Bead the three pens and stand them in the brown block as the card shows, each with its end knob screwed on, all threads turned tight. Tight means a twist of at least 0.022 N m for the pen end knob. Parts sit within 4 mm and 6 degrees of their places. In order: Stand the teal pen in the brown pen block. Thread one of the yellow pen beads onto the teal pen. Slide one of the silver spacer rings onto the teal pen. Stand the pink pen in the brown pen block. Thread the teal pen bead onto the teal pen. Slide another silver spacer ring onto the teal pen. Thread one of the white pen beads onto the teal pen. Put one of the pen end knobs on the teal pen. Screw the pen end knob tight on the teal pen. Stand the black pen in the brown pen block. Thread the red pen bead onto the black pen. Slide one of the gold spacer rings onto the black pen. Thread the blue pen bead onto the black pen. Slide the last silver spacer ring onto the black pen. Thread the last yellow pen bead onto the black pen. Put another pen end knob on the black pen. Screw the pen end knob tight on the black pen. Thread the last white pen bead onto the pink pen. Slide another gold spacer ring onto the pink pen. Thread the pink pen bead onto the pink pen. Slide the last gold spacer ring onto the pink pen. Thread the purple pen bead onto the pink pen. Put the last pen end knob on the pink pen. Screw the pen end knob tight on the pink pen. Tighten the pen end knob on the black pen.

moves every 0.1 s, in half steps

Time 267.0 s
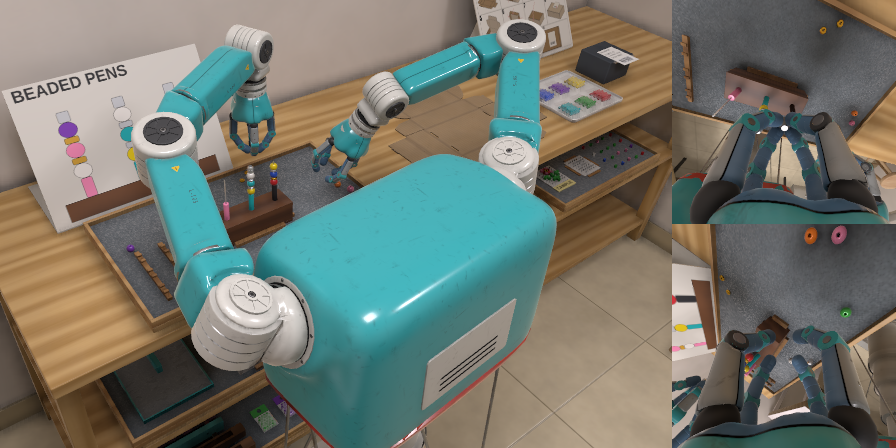C540 R505697526449586508528526408031t500478624i522500624m500522623r478500623e598637549 L470681521500600500479500598008t500511623i510500623m500490623r489500623e444642455

R470500487511476526500 L572484484498490499500i493502496r508502495
R470500487511476526500 L553502490500494500500i493502496r508502496
R467500487511476526500 L529508494i492502496r508502496
R467502487511476526500 L515504496i492502496r508502496
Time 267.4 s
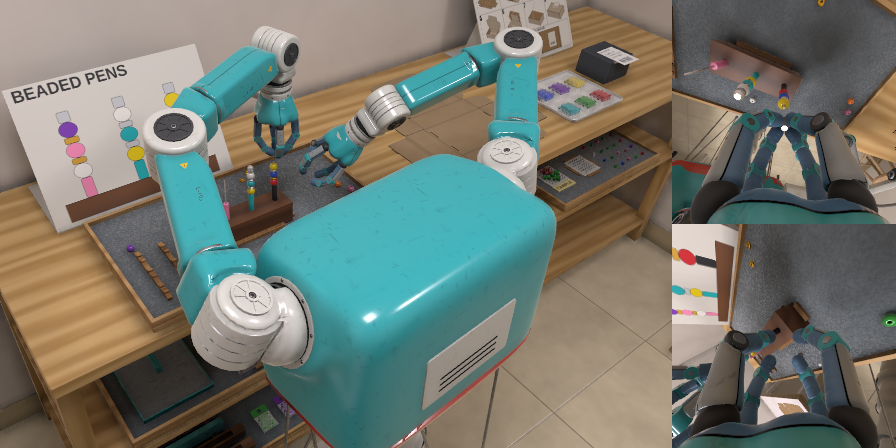C540 R497697524433574504538539416031t500478624i522500624m500522623r478500623e598641550 L480681520500600500475500597008t500511623i511500622m500490623r489500623e447641456

R468504489511476526500 L507502498i493502496r508502496
R468506489511476526500 L504500498i493502496r508502496
R471508488511476526500 Li493502496r508502496
R473508490509478524500 Li493502497r508502496
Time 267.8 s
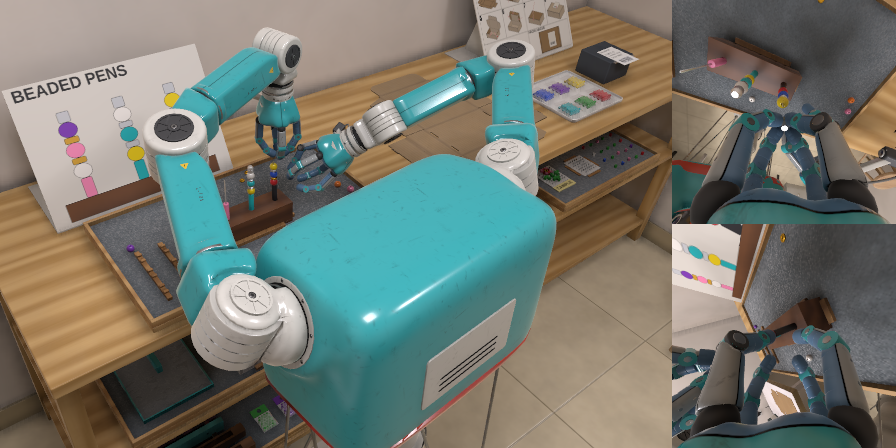C540 R490699522421562497544552427031t500478624i522500624m500522623r478500623e597649552 L480682519500600500475500597008t500511623i511500622m500490623r489500623e447641456

R480508493507484518500 Li493502497r508502496
R489506494503490512500 Li493502497r508502496
R495504496501494508500 L501496498500498500500i493502496r508502496
R500502497502496504500 Li493502496r508502496
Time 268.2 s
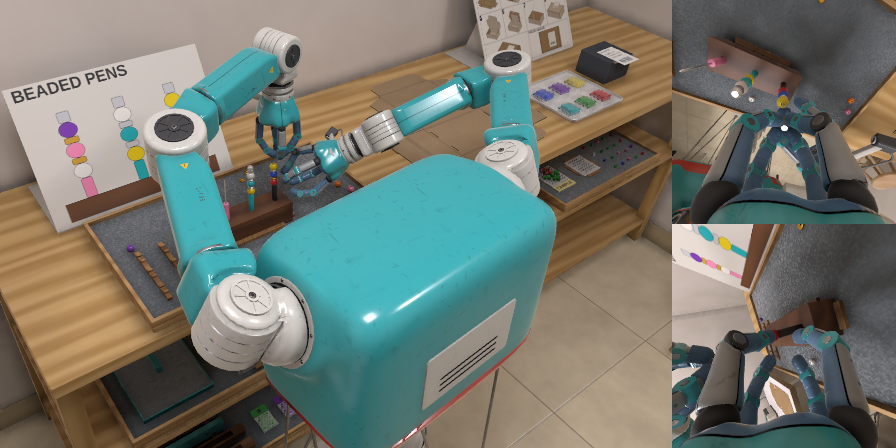C540 R487701521416553491544559433031t500478624i522500624m500522623r478500623e597654552 L481682519500600500474500596008t500511623i511500623m500490623r489500623e447641456

R501500498 Li493502496r508502496
Li493502497r508502496
Li493502497r508502496
Li493502497r508502496
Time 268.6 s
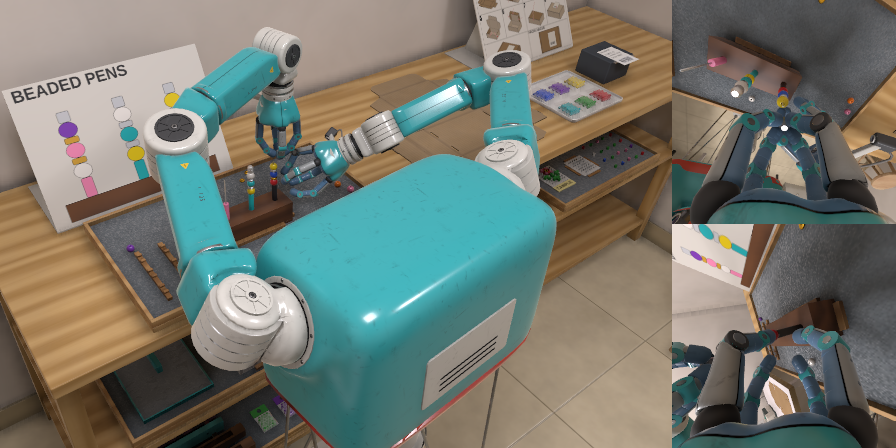C540 R487701521416553491544560433031t500478624i522500624m500522623r478500623e597654552 L481682519500600500474500596008t500511623i511500623m500490623r489500623e447641456

Li493502496r508502496
Li493502496r508502496
Li493502496r508502496
L497500500i493502497r508502496
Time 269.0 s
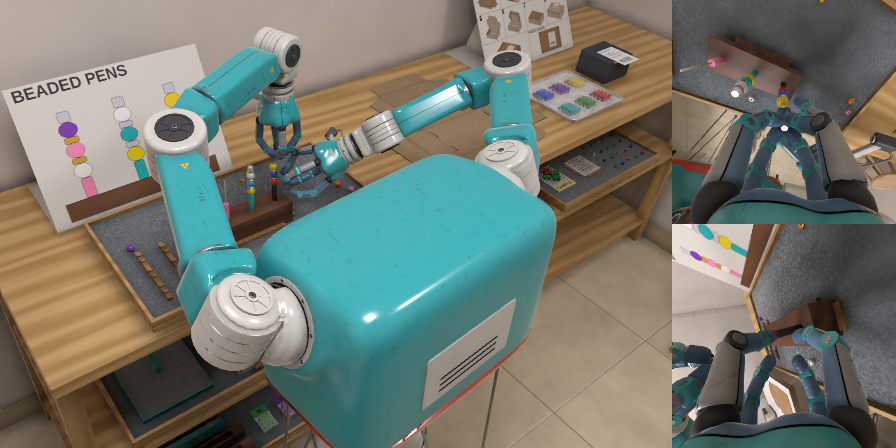C540 R487701521416553491544560433031t500478624i522500624m500522623r478500623e597654552 L481682519500600500474500597008t500511623i511500622m500490623r489500623e447641457

L493502502i493502497r508502496
L492502501i493502497r508502496
L492502501i493502497r508502496
L493502502i493502496r508502496
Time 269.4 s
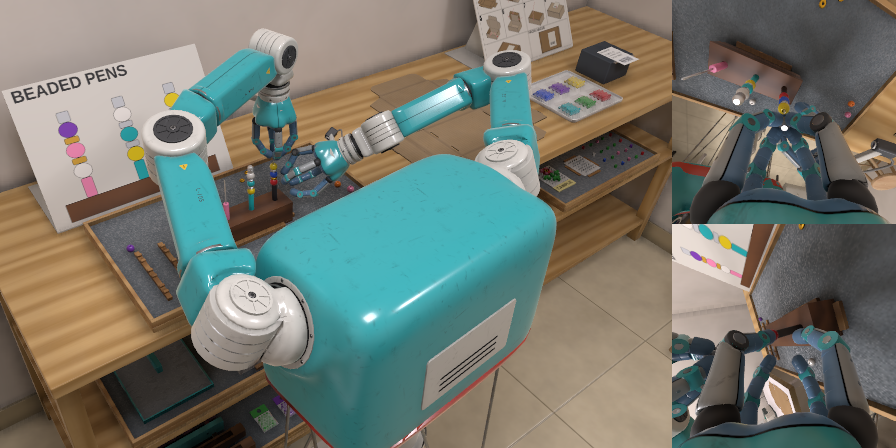C540 R487701521416553491544560433031t500478624i522500624m500522623r478500623e597654552 L479683520500600500474500597008t500511623i511500623m500490623r489500623e447641456

L493502502i493503496r508503496
L494504501i493503496r508503496
L498506499i493503497r508503496
L501508498i493503497r508503496
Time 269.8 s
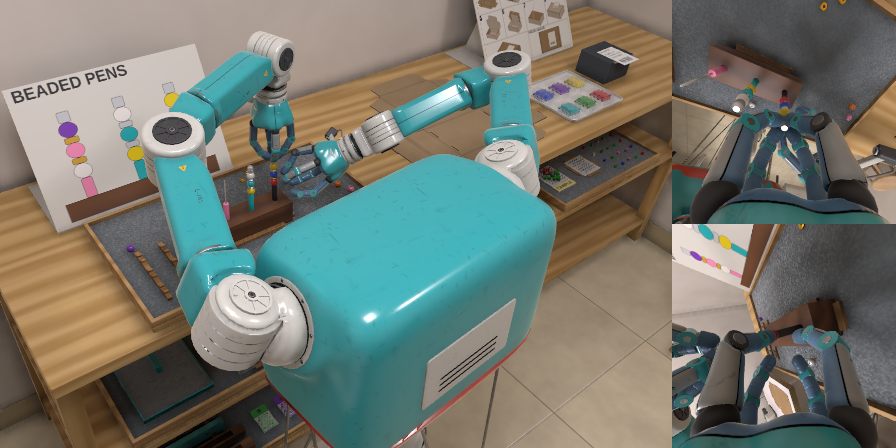C540 R487701521416553491544560433031t500478624i522500624m500522623r478500623e597654552 L477684521500600499474500597008t500511623i511500623m500490623r489500623e446642456

L501506498i493503497r508503496
L501502498i493503497r508503496
Li493503496r508503496
L501498498i493503496r508503496
